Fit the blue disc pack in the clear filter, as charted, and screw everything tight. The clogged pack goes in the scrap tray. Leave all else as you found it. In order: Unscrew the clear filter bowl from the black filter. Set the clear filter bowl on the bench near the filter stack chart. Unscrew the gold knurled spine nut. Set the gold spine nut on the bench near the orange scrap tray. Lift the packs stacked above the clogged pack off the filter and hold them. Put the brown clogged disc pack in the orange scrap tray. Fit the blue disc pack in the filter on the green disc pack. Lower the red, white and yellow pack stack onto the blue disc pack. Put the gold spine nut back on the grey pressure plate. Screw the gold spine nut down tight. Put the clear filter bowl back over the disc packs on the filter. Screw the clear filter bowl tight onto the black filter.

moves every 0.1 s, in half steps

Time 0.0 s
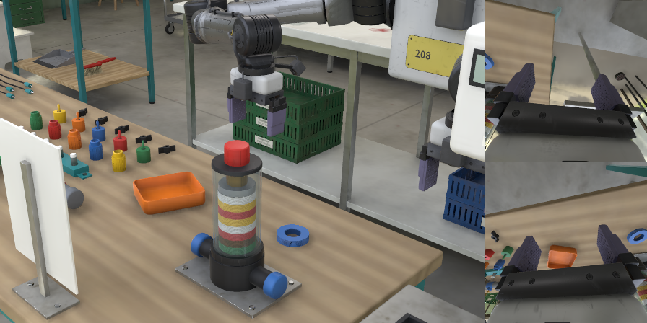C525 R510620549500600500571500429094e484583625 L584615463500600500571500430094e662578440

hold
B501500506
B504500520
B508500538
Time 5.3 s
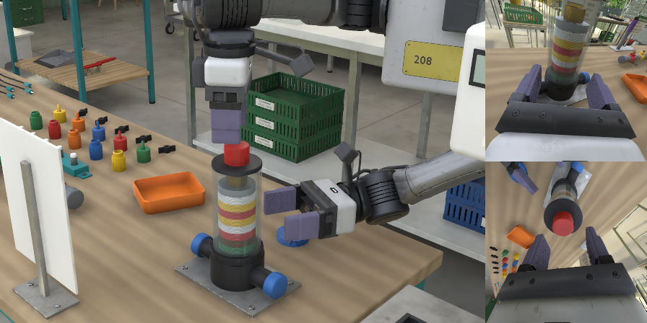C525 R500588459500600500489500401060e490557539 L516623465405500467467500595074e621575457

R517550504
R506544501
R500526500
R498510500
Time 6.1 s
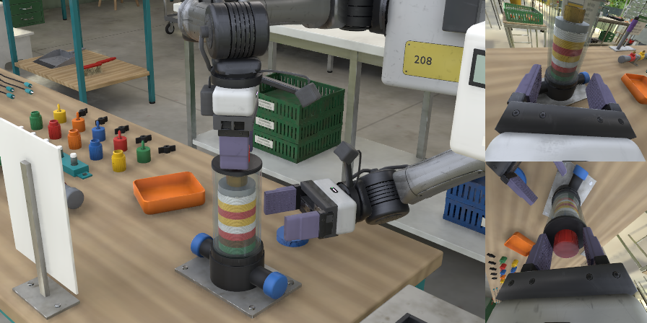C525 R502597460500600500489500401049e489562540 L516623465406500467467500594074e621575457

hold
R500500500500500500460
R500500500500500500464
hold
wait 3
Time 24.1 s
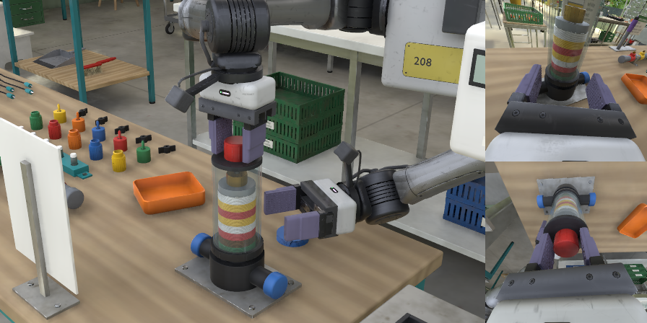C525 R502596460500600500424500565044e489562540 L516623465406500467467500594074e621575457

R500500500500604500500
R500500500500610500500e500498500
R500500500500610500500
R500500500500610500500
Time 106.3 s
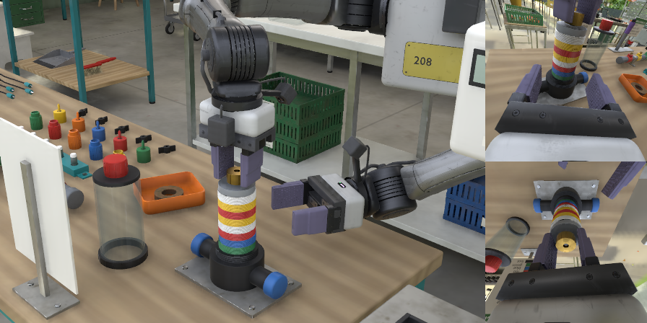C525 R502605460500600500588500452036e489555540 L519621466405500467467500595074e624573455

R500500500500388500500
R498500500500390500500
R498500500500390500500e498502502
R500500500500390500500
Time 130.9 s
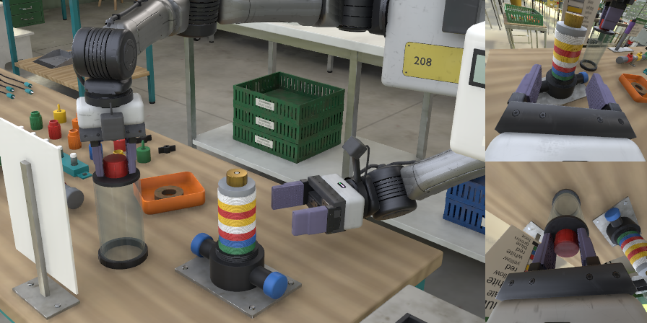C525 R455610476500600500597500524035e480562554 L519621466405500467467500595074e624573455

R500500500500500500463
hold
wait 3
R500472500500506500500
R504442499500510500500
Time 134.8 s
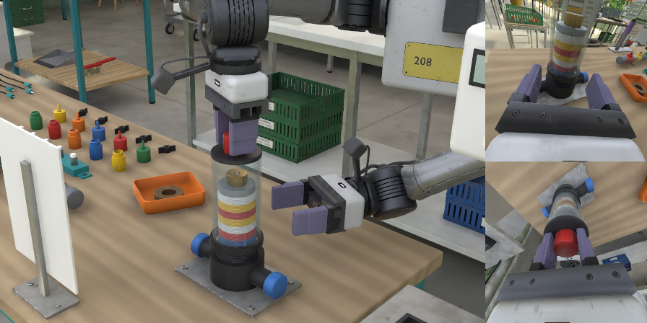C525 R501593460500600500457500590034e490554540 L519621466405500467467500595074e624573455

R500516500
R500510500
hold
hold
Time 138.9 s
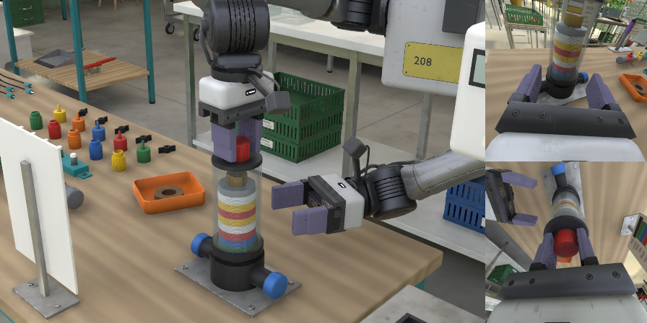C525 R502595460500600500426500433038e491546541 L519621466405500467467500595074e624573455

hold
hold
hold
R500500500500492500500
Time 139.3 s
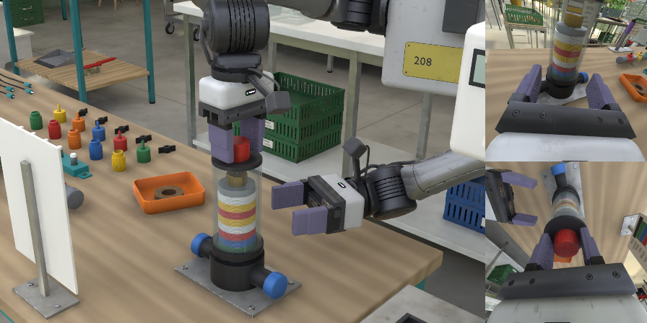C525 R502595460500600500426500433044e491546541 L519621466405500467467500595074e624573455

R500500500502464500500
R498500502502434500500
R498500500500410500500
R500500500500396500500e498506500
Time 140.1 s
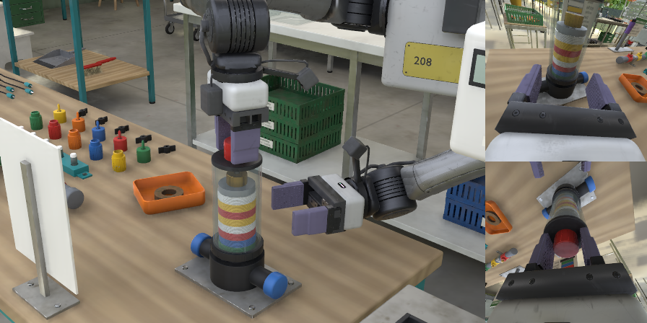C525 R502596460500600500549500413044e490549541 L519622466405500467467500595074e624574455

R500498500500388500500
R500500500500388500500e498506500
R500500500502390500500
R500500500502390500500
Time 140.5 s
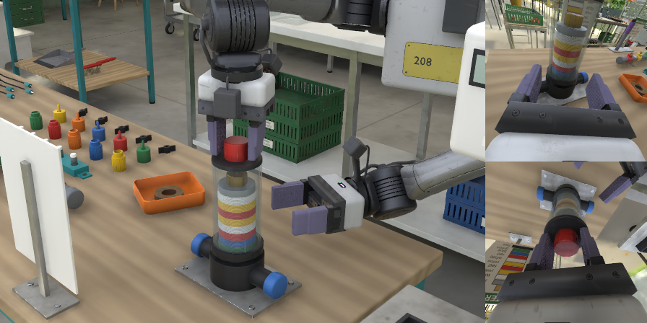C525 R502595460500600500597500477044e490551541 L519621466405500467467500595074e624573455

R500502500500390500500e498508500
R500500500500390500500
R500500500500390500500
R500500500500390500500e498508500
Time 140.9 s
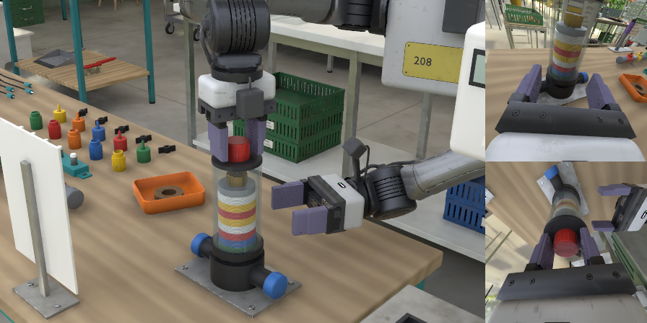C525 R502595460500600500583500555044e490553541 L519621466405500467467500595074e624573455

R500500500500390500500
R500500500500390500500e500504498
R500502500502390500500
R500498500500390500500e500502500
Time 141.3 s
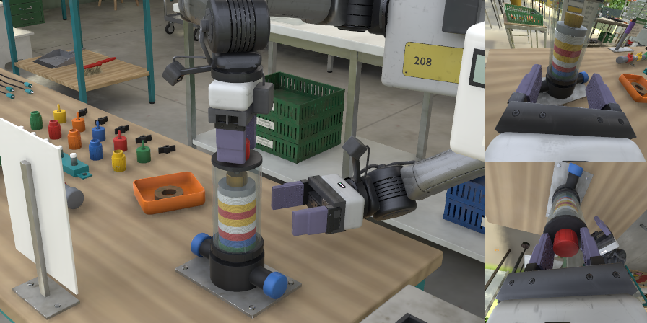C525 R502595460500600500517500599044e490554540 L519621466405500467467500595074e624574455

R500500500500390500500
R498500500500390500500
R500500500500390500500e500502498
R500500500500392500500
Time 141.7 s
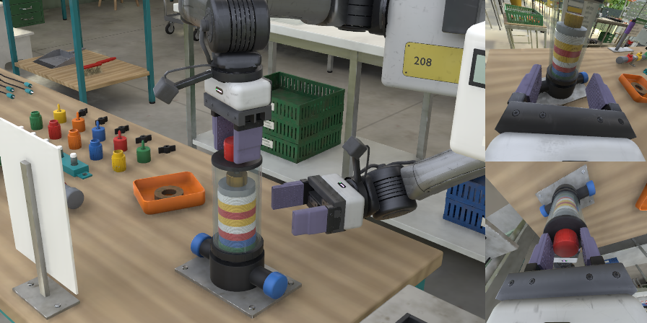C525 R502595460500600500440500580044e489555540 L519621466405500467467500595074e624573455

R500500500500404500500
R500502500500424500460
R500500500500458500460
R500500500500486500460
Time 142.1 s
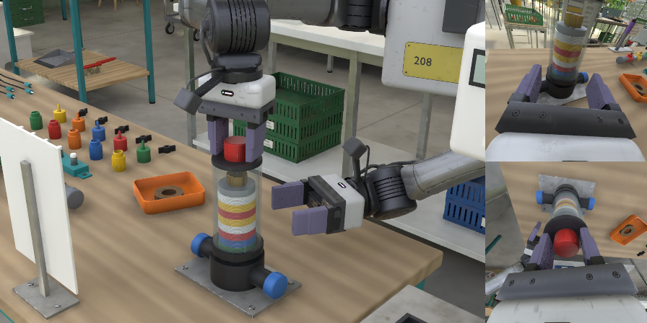C525 R502595460500600500411500545044e489557540 L519621466405500467467500595074e624573455

hold
R500500500500500500460
R500500500500500500464
R500500500500508500500
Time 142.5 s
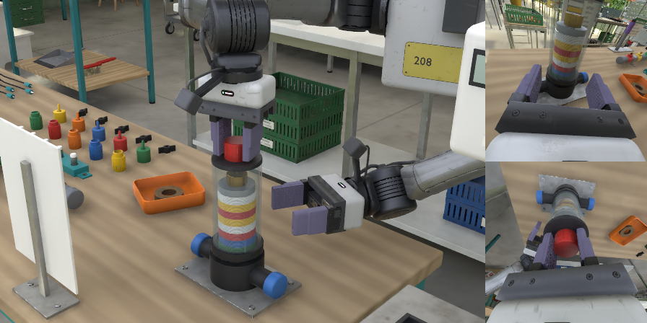C525 R502595460500600500411500545035e489557540 L519621466405500467467500595074e624573455

R500500500500536500500e502492498
R500500500500566500500
R500500500500590500500
R500500500500602500500e500496502
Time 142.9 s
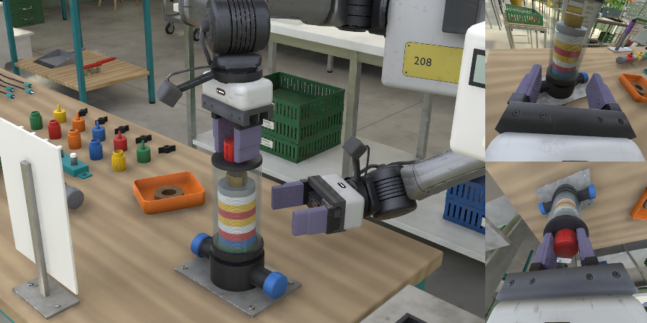C525 R502596460500600500446500584035e489556540 L519621466405500467467500595074e624573455

R500500500500608500500
R500500500500610500500e501490504
R500500500500612500500
R500500500500610500500
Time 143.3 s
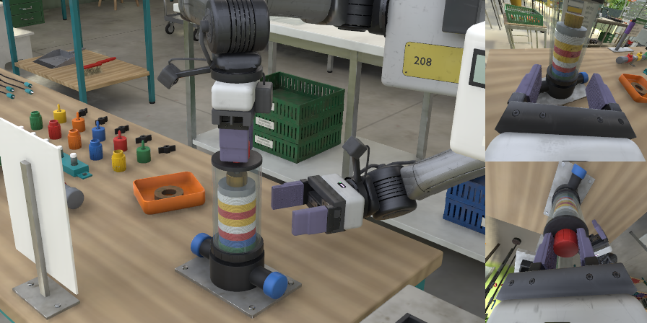C525 R502596460500600500524500597035e490554540 L519621466405500467467500595074e624573455

R500500500500610500500e500494502
R500500500500610500500
R500500500500610500500
R500500500500610500500e502490500
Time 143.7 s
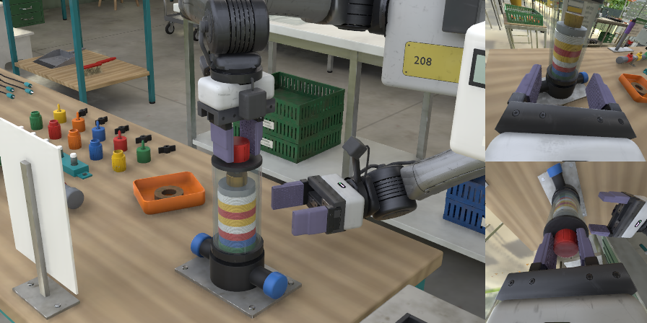C525 R502596460500600500587500549035e490554541 L519621466405500467467500595074e624573455

R500500500500610500500
R500500500500610502500
R500500500500612502500e502492500
R500500500500610502500
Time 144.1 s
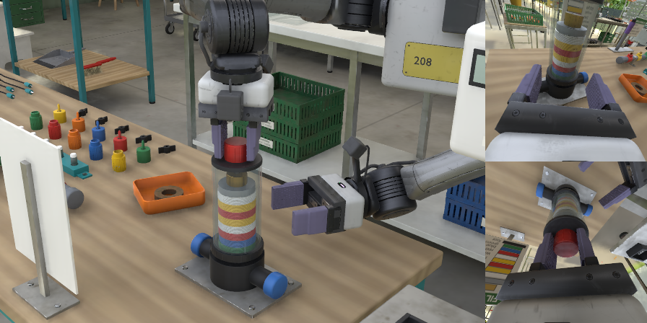C525 R502596460501600500595499469035e490552541 L519621466405500467467500595074e624573455

R500500500500610502500
R500500500500610502500e502490502
R500500500500610502500
R500500500500610502500e504486499
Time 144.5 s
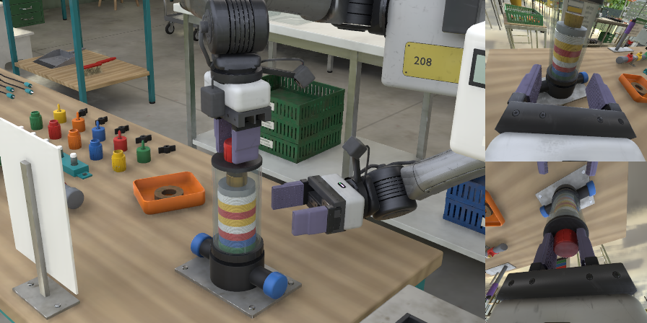C525 R502596460501600500543499410035e490550541 L519621466405500467467500595074e624573455

R500500500500610502500
R500500500502610502500
R500500500502610500500e506486497
R500500500502608500500
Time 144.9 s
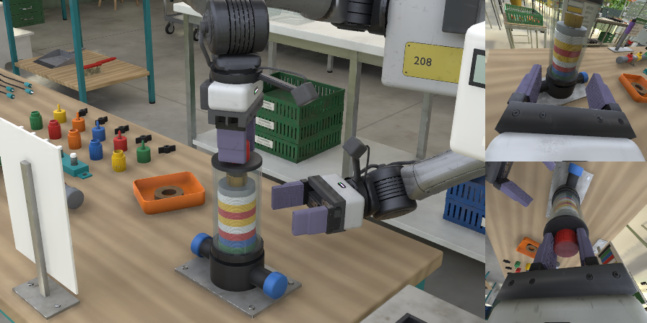C525 R502596460500600499464500407035e491548541 L519621466405500467467500595074e624573455

R500500500502596500500
R500500500502576500500
R500500500502544500500
hold
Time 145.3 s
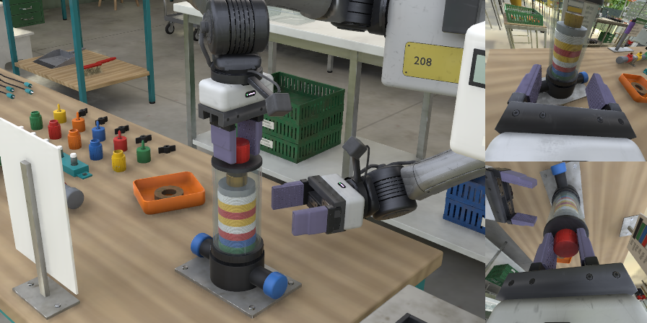C525 R502596460500600499426500433035e491547541 L519621466405500467467500595074e624573455

hold
R500500500502500500510
R500500500502500500509
hold
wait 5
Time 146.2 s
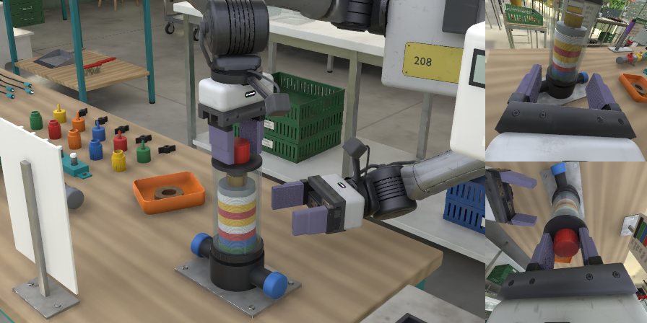C525 R502596460500600500426500433044e491547541 L519621466405500467467500595074e624573455

hold
R500500500500480500500
R500500500500448500500e500500500
R500500500500420500500
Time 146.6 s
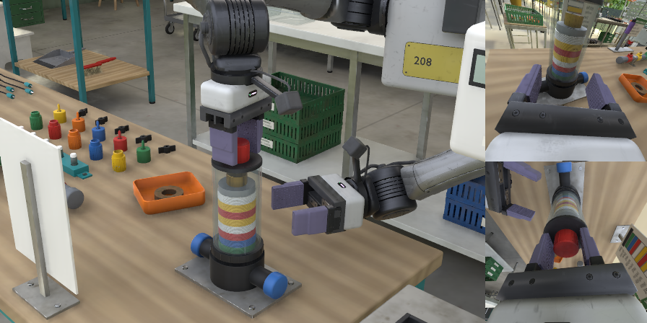C525 R502596460500600500445500416044e491547541 L519621466405500467467500595074e624573455

R500498500500402500500
R498500500500394500500e498506500
R500500502500390500500
R500500500500390500500
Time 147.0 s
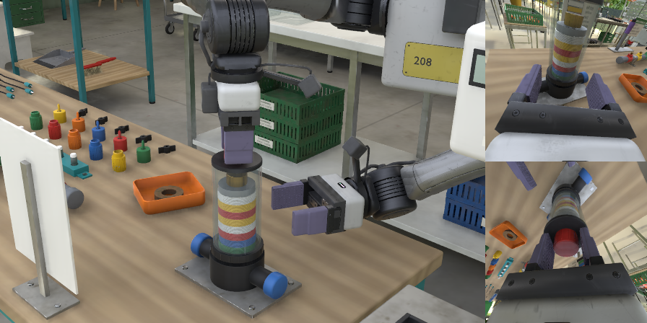C525 R502596460500600500521500402044e491549541 L519621466405500467467500595074e624574455

R500500500500390500500
R500500500500390500500e499506496
R500500500502390500500
R500500500500390500500
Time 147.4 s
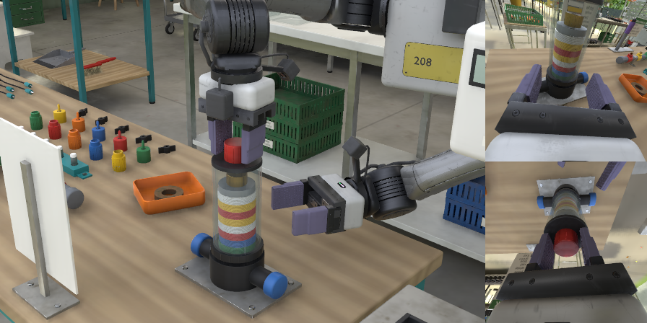C525 R502596460500600500586500448044e490551541 L519621466405500467467500595074e624573455

R500500500500390500500e498506500
R500500500500388500500
R500500500500390500500
R500502500500390500500e500506498
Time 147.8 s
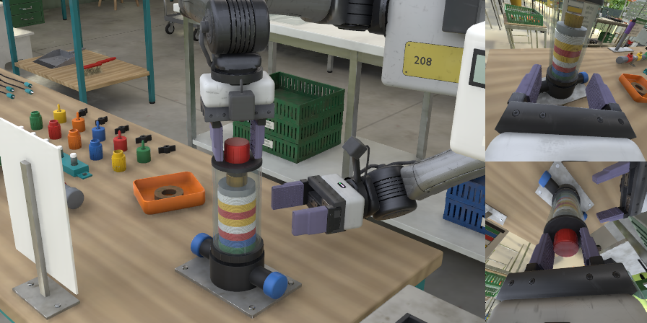C525 R502596460500600500596500527044e490553541 L519621466405500467467500595074e624573455

R500500500500390500500
R500498500500390500500
R498500500500390500500e498504502
R500500500500390500500
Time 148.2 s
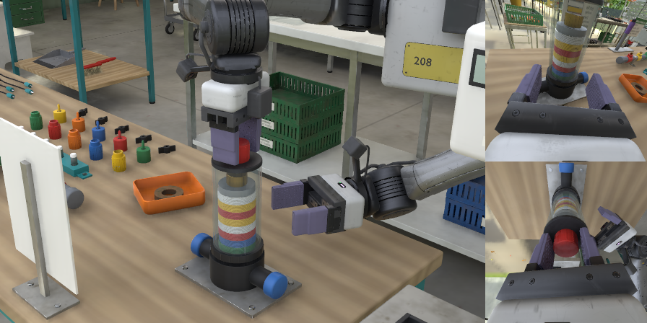C525 R502596460500600500546500589044e489554541 L519621466405500467467500595074e624573455

R500500500500390500500
R500502500500390500500e500504498
R500500500500390500500
R500500500500390500500
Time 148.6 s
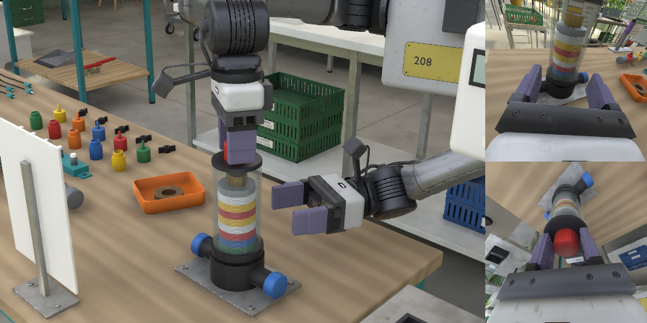C525 R502596460500600500466500594044e489555541 L519621466405500467467500595074e624573455

R500500500500390500500e500504498
R500500500500398500500
R500500500500412500460
R500500500500440500460
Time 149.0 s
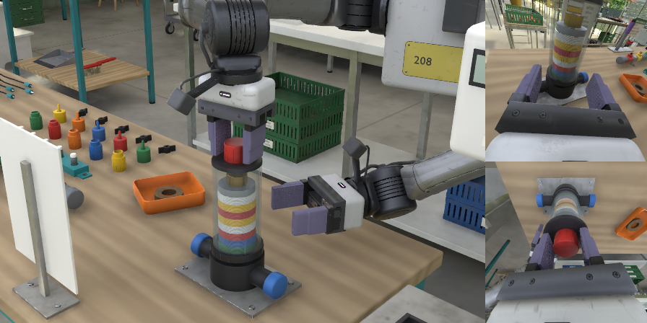C525 R502596460500600500414500550042e489556540 L519621466405500467467500595074e624573455

R500500500500474500460
R500500500500494500462
hold
R500500500500520500500
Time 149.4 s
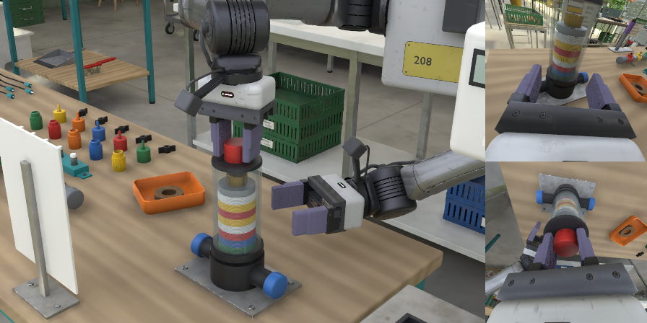C525 R502596460500600500411500546035e489557540 L519621466405500467467500595074e624573455

R500500500500552500500e502492498
R500500500500580500500
R500500500500598500500
R500502500500606500500e500494502
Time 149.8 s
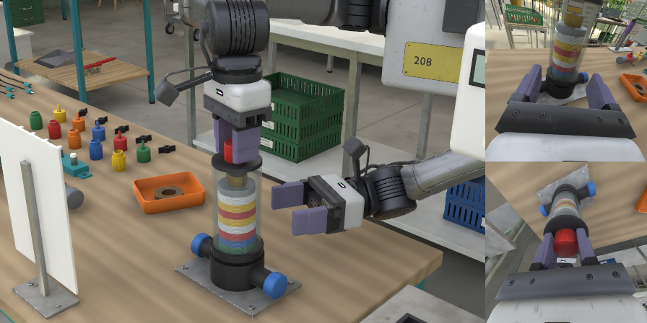C525 R502596460500600500454500589035e489556540 L519621466405500467467500595074e624573455

R500502500500610500500
R500502500500610500500
R500502500500610500500e500494502
R500502500500610500500
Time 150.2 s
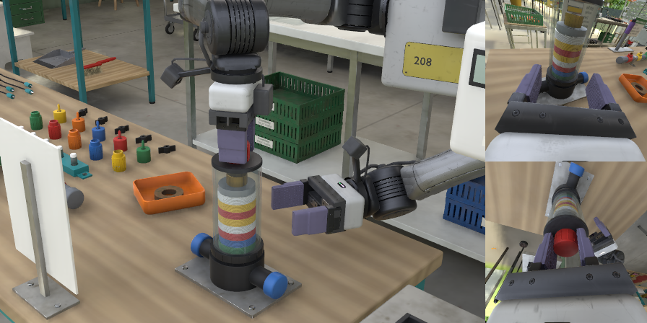C525 R502596460500600500534500594034e489555541 L519621466405500467467500595074e624573455

R500502500500610500500
R500502500500610500500e502492498
R500502500500610500500
R500502500500612500500
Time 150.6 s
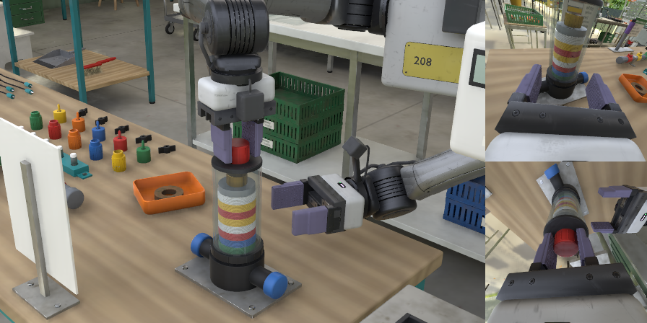C525 R502596460500600500592500540034e490553541 L519621466405500467467500595074e624573455

R500502500500610500500e502490500
R500502500500610500500
R500502500500610500500
R500502500500610500500
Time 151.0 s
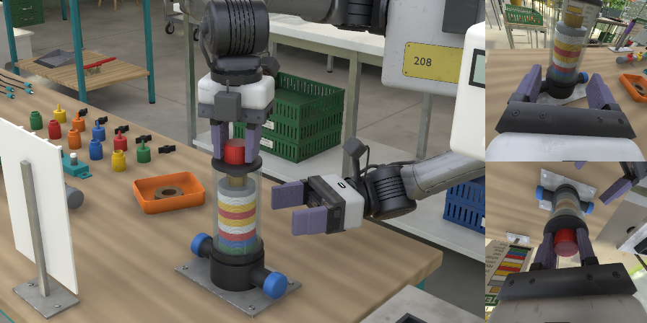C525 R502596460500600500592500460034e490552541 L519621466405500467467500595074e624574455

R500502500500610500500e502490500
R500502500502610500500
R500502500502612500500
R500502500500610500500e502492500
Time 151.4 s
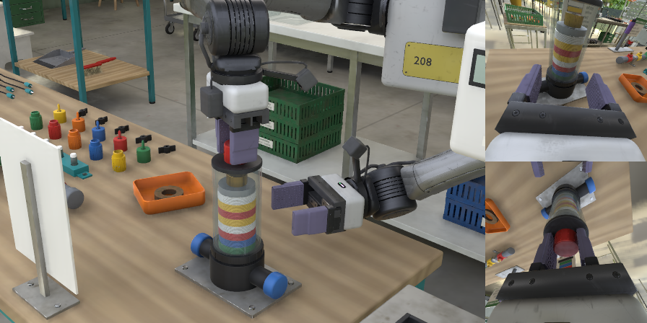C525 R502596460500600500533500406035e490550541 L519621466405500467467500595074e624573455

R500502500500610500500
R500502500500610500500
R500502500500610500500e504488499
R500502500500602500500
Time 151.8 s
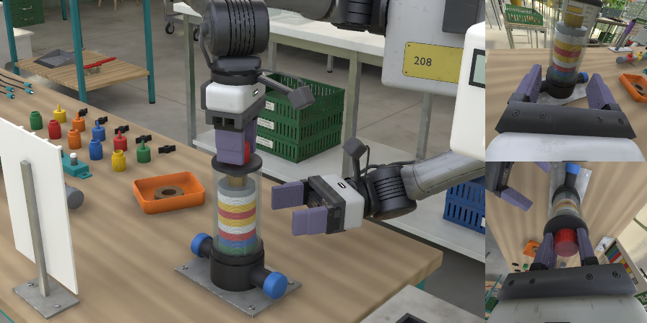C525 R502596460500600500455500411035e491548541 L519622466405500467467500595074e624574455

R500502500500588500500
R500500500500560500500
R500500500500528500500
hold
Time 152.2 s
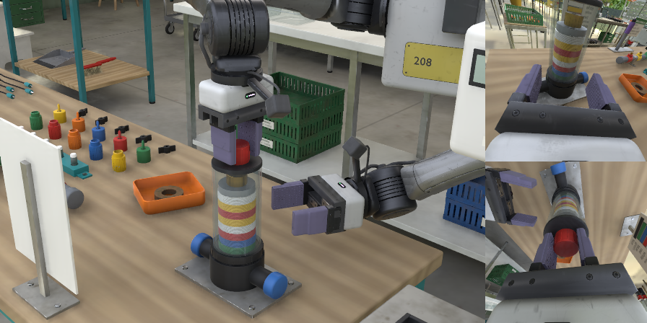C525 R502596460500600500426500433034e491547541 L519621466405500467467500595074e624574455

hold
R500500500500500500510
R500500500500500500509
hold
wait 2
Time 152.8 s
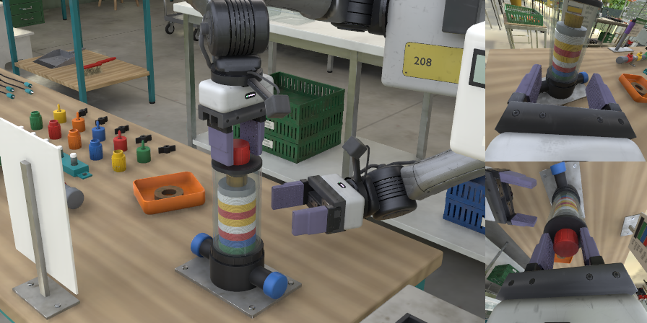C525 R502596460500600500426500433043e491547541 L519621466405500467467500595074e624573455

hold
R500500500500492500500
R500500500500464500500
R500500500500434500500e500502498
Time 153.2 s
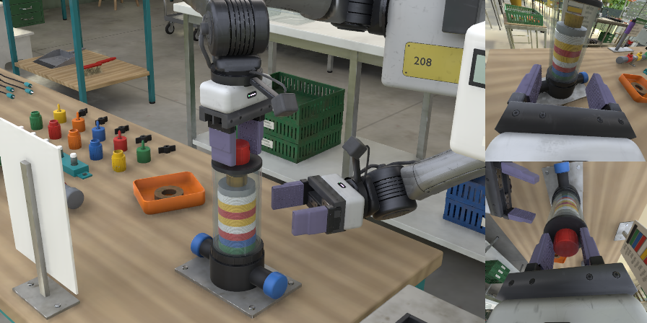C525 R502596460500600500439500421044e491548541 L519621466405500467467500595074e624573455

R500500500500410500500
R500500500500396500500
R500502500502392500500e500508498
R500500500502390500500
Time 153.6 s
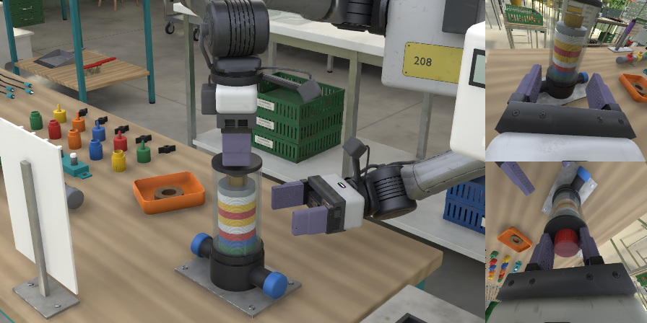C525 R502597460500600500510500401044e490549541 L519621466405500467467500595074e624573455

R500500500500390500500
R500500500500390500500e498508500
R500500500500390500500
R500500500500390500500
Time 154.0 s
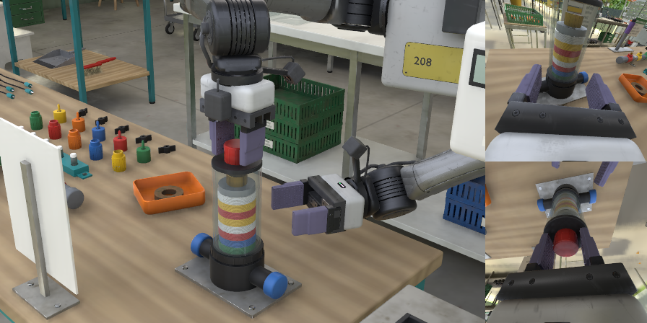C525 R502596460500600500580500440044e490551541 L519621466405500467467500595074e624574455

R500502500500390500500e498506500
R500500500500390500500
R500498500500390500500
R500500500502388500500e500506500
